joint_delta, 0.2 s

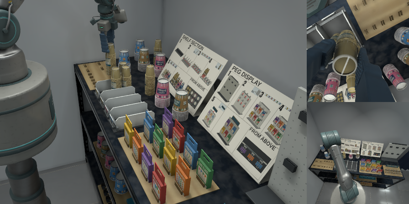R joints -33 37 107 2 30 76, 496 310 244, 9 8 -99, 69 72 11, 42. Torso joints 368. Base. Camera 149 -1048 746, 34 79 -51, 92 -38 2

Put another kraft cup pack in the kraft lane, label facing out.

R503531506504462493498
